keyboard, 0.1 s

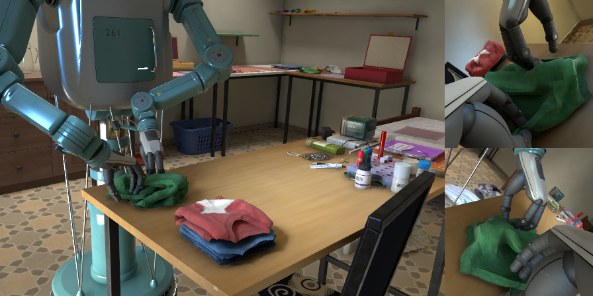R -225 414 982, 12 99 13, 68 -17 72, 30, tips 15 25 124, 21 69 125, 4 70 125. L -180 423 1114, 5 99 -9, -46 11 88, 4, tips 17 -43 119, 20 -58 122, 4 -65 123. Base. Camera 440, 1 28 96, 100 -4 0

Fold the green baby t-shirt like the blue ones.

R> x7 thumb 0 2 0 L> f1 z16 thumb 1 -6 0 index 1 3 0
